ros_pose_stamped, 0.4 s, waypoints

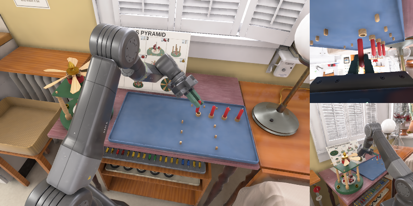R 640 -141 85, -16 -86 -49, 98 -19 1, 13. Base. Camera 61 -282 643, 60 38 -70, 54 -84 1
pose: {position: {x: 0.6396, y: -0.1410, z: 0.0852}, orientation: {x: 0.667, y: 0.548, z: -0.386, w: 0.324}}
gripper: {position: 0.0128}
base: {forward: 0.0000, left: 0.0000, turn_left: 0.000}

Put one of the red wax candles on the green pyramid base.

pose: {position: {x: 0.5708, y: -0.0674, z: 0.0909}, orientation: {x: 0.805, y: 0.378, z: -0.399, w: 0.221}}
gripper: {position: 0.0099}
base: {forward: -0.0003, left: 0.0001, turn_left: 0.000}
